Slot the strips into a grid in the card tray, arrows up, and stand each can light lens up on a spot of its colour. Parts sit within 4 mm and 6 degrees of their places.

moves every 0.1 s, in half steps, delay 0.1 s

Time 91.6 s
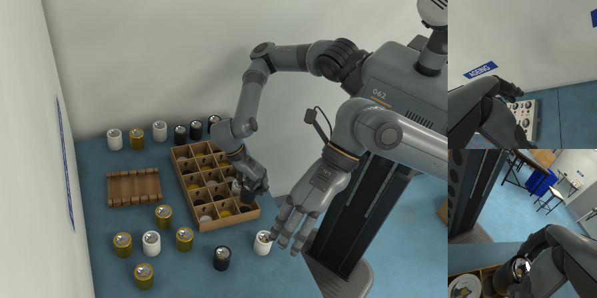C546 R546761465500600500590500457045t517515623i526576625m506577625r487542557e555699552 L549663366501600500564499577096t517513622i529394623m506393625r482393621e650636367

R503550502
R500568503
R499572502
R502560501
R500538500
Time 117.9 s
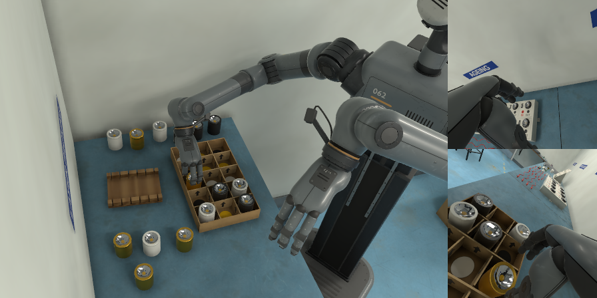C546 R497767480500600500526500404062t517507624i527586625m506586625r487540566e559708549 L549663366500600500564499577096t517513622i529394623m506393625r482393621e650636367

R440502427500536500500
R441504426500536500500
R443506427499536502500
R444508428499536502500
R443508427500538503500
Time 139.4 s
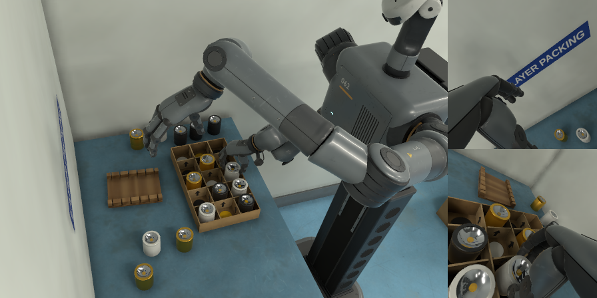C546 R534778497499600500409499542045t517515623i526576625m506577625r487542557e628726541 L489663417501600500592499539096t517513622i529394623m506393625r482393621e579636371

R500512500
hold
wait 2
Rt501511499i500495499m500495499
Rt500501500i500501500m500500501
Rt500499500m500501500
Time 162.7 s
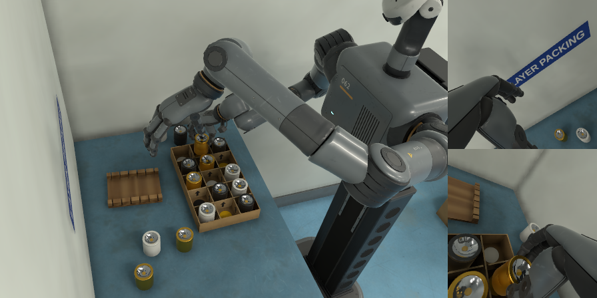C546 R505774524500600500410500543045t518514624i526576624m506577625r486543556e607724557 L489663417501600500592499539096t517513622i529394623m506393625r482393621e579636371

R501538498e498502499
R500518500
hold
hold
hold
Rt500511499i500495500m500495499
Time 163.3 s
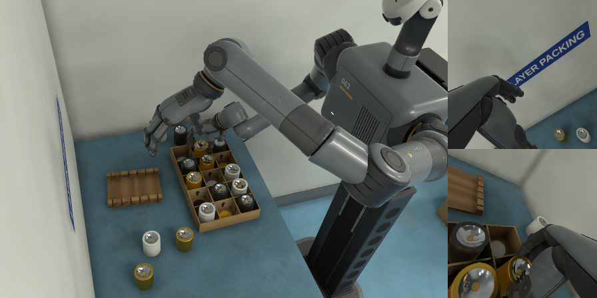C546 R505779523500600500410500543045t518514624i526576624m506577625r486543556e606725557 L489663417501600500592499539096t517513622i529394623m506393625r482393621e579636371

Rt499500500i500499500m500499500
Rt500499500i500501500m500501500
Rt500499500i500502500m500502500
Rt501499500i500503500m500502500
Rt500498500i500503500m500503500
Rt500493500i501507500m500507500r500499504
Rt499495500i501507500r500499505
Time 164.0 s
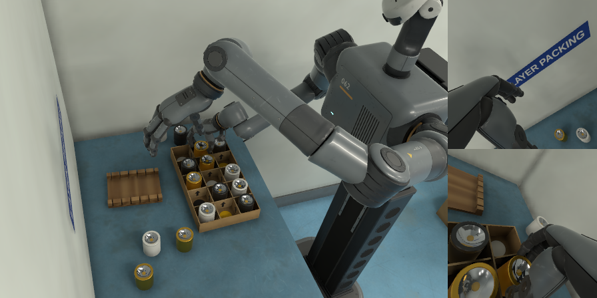C546 R505779523500600500410500543053t518511624i527580625m506580625r486543556e606725557 L489663417501600500592499539096t517513622i529394623m506393625r482393621e579636371

Rt499497500r500499505
Rr500499505
R500488500t500501500r500499505
R500466500r500499504
R488448509500502500500
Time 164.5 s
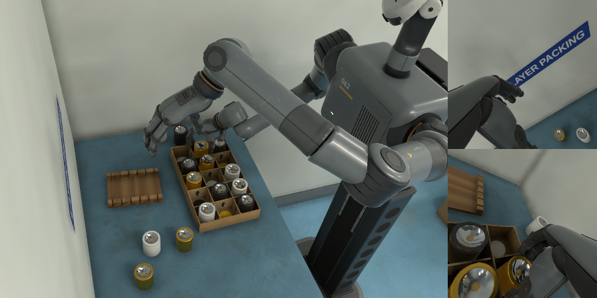C546 R505777523500600500410500543062t517507624i527586625m506586625r487541565e606725557 L489663417501600500592499539096t517513622i529394623m506393625r482393621e579636371

R466440524500506500500
R440456537500510500500r500500501
R420482549500512500500e436504501
R410502556500514500500e428502497
R406510558500514500500e425500492
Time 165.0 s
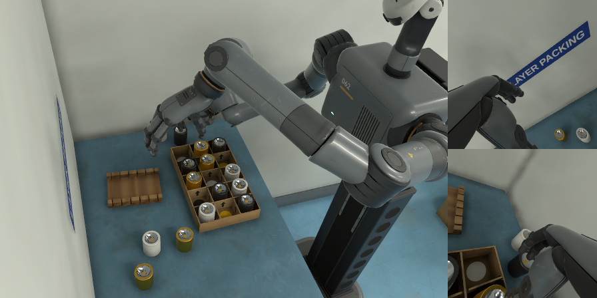C546 R493767531500600500413500549062t517507624i527586625m506586625r487540567e597725558 L489663417501600500592500539096t517513622i529394623m506393625r482393621e579636371

R410512556500514500500e426498488
R415512553502514501500e429496487
R429510546500512503500
R447508535
R468504521502502501500
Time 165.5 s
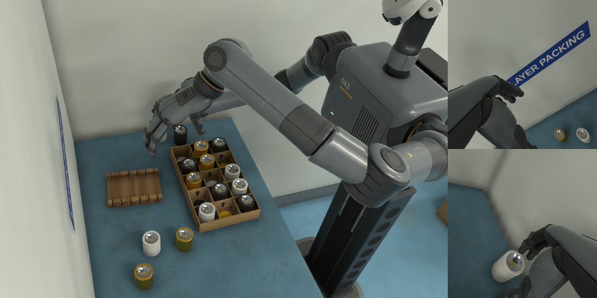C546 R470770545500600499419500559062t517507624i527586625m506586625r487540567e578724555 L489663417501600500592499539096t517513622i529394623m506393625r482393621e579636371

R488502509
hold
R501500498
hold
R498510499
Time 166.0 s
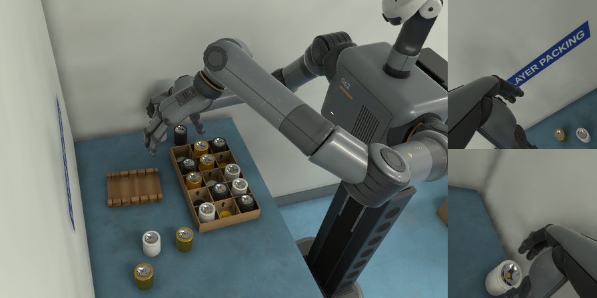C546 R466771548499600500420499560062t517507624i527586625m506586625r487540567e574724554 L489663417501600500592499539096t517513622i529394623m506393625r482393621e579636371

R497530498
R497542498
R498540499
R500530500
R501514498
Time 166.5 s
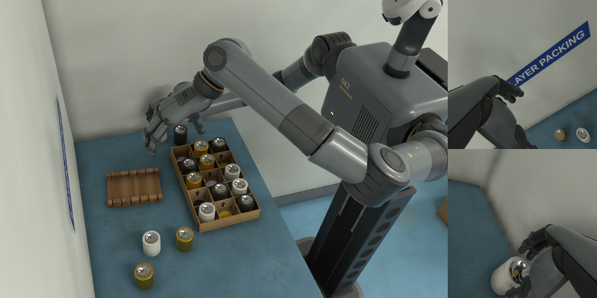C546 R465779548499600500420500560062t517507624i527586625m506586625r487540567e574725552 L489663417501600500592499539096t517513622i529394623m506393625r482393621e579636371

hold
hold
hold
Rt500505500i500495500m500495500
hold
Ri500495500m500495500
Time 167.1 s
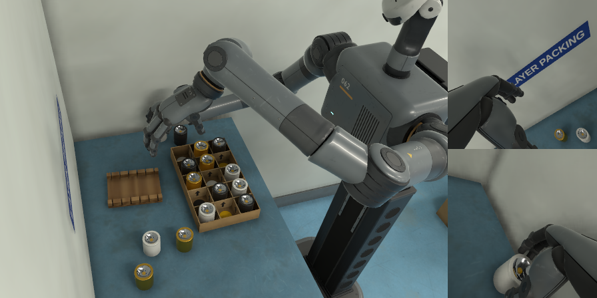C546 R465780548499600500420499560055t517511624i527582625m506582625r487540567e574725551 L489663417501600500592499539096t517513622i529394623m506393625r482393621e579636371

Rt500504500i500495500m500495500
Rt500504500i500495500m500494500
Rt500504500i500495500m500494500
Rt500499500i500499500m500499500
Rt500507500i500497500m500497499r500500499
Rt501516498i500494499m500494498r500500497
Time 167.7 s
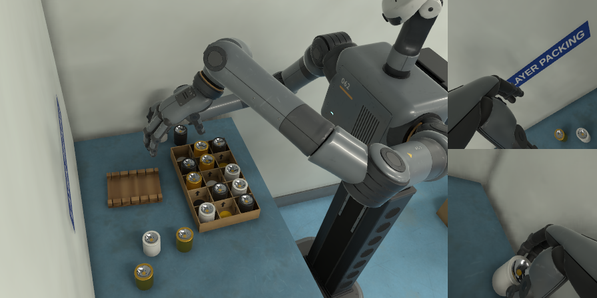C546 R465780548499600500420499560049t517512624i526577625m506578625r487540567e574725552 L489663417501600500592499539096t517513622i529394623m506393625r482393621e579636371

Rt501522496i499491498m500491497
R500490500t501520496m500490497r500500497
R500470500t501521496i499489498m500488497r500500497
R500446500i499489499r500500497
R500424500r500500497e496486518
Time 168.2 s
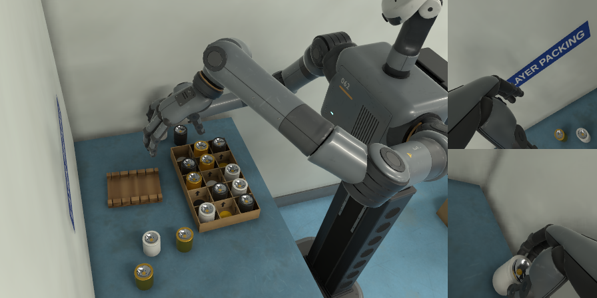C546 R465774548499600500420499560045t516515623i526577624m506578625r487541562e574725553 L489663417501600500592499539096t517513622i529394623m506393625r482393621e579636371

R508414493e498486522
R518416481500496500500r500500497
R532436462500492500500
R548466439500488500500
R558494426500486497500t502520496r500501498
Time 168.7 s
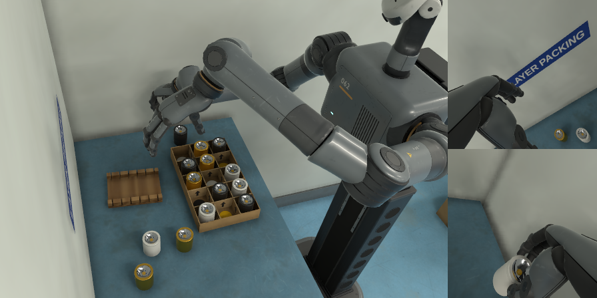C546 R472757540499600500417499556045t516515623i526577625m506578625r487541558e577724556 L489663417501600500592499539096t517513622i529394623m506393625r482393621e579636371

R561506423500484497500
R558512426500484500500e538508500
R556514432500486500500r500502499e536506500
R547512443500490500500e527506495
R533508458498494499500
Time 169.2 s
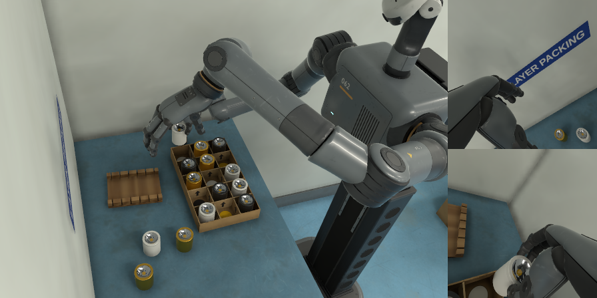C546 R487759521499600500410499544045t516515623i526576625m506577625r486543556e587726555 L489663417501600500592499539096t517513622i529394623m506393625r482393621e579636371

R518504474498496499500
R507502491
hold
R500498500
R500498500
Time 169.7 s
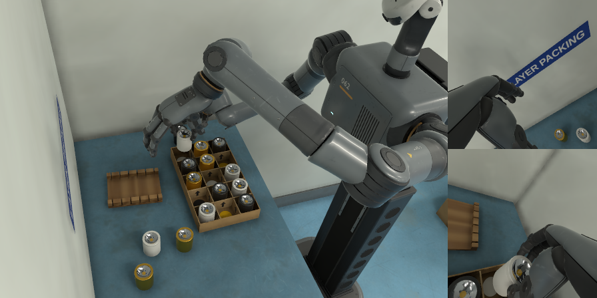C546 R489760518500600500410500543045t516515623i526576625m506577625r486543556e588727554 L489663417501600500592499539096t517513622i529394623m506393625r482393621e579636371

R500512500t503521496
R497536500
R496560499
R496574499
R497568500
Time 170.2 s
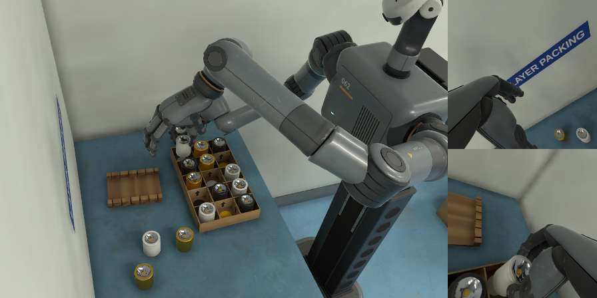C546 R488772518500600500410500543045t517515623i526576625m506577625r486543556e589728553 L489663417501600500592499539096t517513622i529394623m506393625r482393621e579636371

R502550501
R503526500e500500503
hold
R500500500
hold
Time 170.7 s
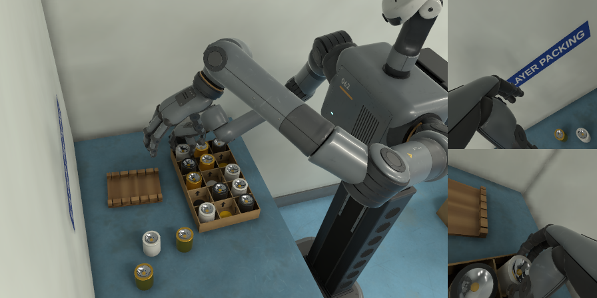C546 R489779518500600500410500543045t517515623i526576625m506577625r486543556e590728552 L489663417501600500592499539096t517513622i529394623m506393625r482393621e579636371

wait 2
Rt501516498i499492499m500492498
Rt500505500i500497500m500497500
Rt500499500i500501500m500501500
Rt500499500i500501500m500501500
Rt500499500i500502500m500502500
Rt500498500i500502500m500502500
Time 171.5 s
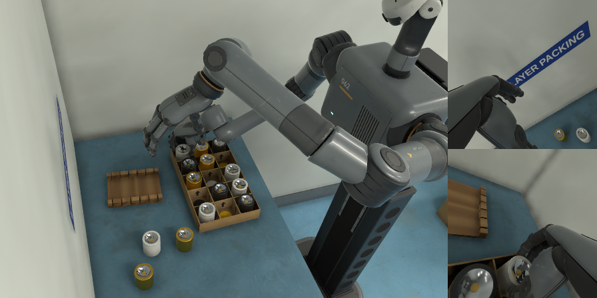C546 R489779518500600500410500543050t517512624i526578625m506579625r486543556e590728552 L489663417501600500592499539096t517513622i529394623m506393625r482393621e579636371

Rt500495500i501506500m500506500r500499502
Rt500493500i501507500m500507500r500498506
Rt500496500r500497506
Rt500499500r500498507
R500496500r500499505
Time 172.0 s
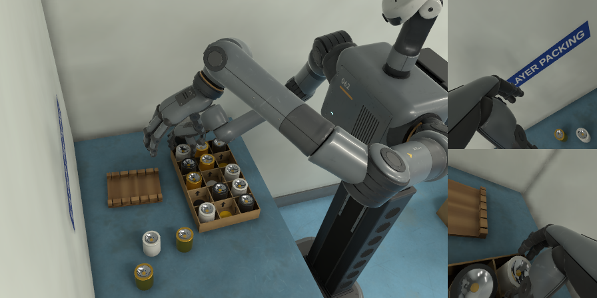C546 R489779518500600500410500543063t517507624i527585625m506586625r487540562e590728552 L489663417501600500592499539096t517513622i529394623m506393625r482393621e579636371

R500474500r500500504
R499452507
R496448538
R492456572500502500500
R489480595500504500500
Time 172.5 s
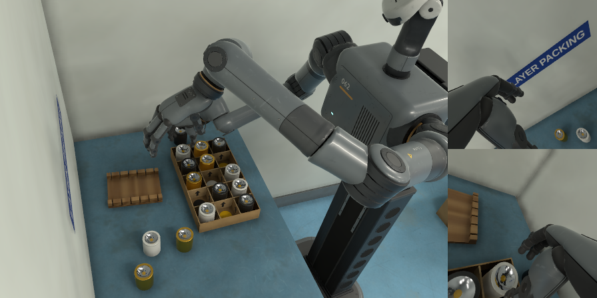C546 R487769525499600500410500543062t517507624i527585625m506586625r487540566e591726557 L489663417501600500592499539096t517513622i529394623m506393625r482393621e579636371

R490506604500504500500e517474536
R492516585
R493512558
R498506529
R499502507
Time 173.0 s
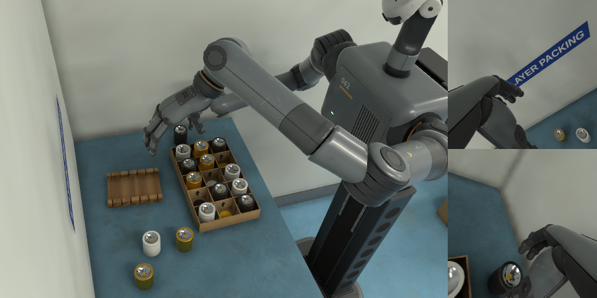C546 R485771544499600499411500545062t517507624i527585625m506586625r487540566e593722562 L489663417501600500592499539096t517513622i529394623m506393625r482393621e579636371

R500500500
hold
R500500500500502500500
hold
R507494501
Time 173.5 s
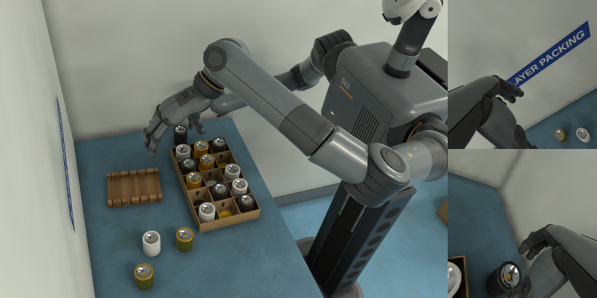C546 R485771545499600499411500546062t517507624i527585625m506586625r487540566e594721563 L489663417501600500592499539096t517513622i529394623m506393625r482393621e579636371

R520482503
R537468508
R551454512
R560446514
R559446513e554472522
